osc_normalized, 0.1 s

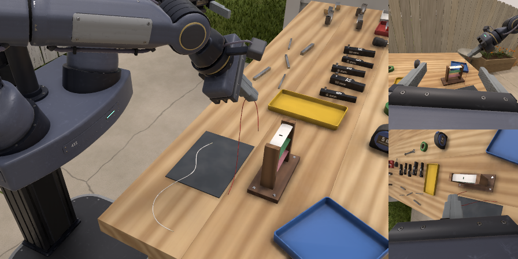R 558 40 1024, 35 56 -75, 17 -83 -54, 0. L 370 250 1081, 88 -46 -7, -46 -89 6, 110. Camera 735 -551 1392, -37 72 -60, 90 44 -2

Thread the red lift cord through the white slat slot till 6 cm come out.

[0.049, 0.021, 0.020, 0.025, 0.040, -0.068, 1.00, 0.000, 0.000, 0.000, 0.000, 0.000, 0.000, -1.00]
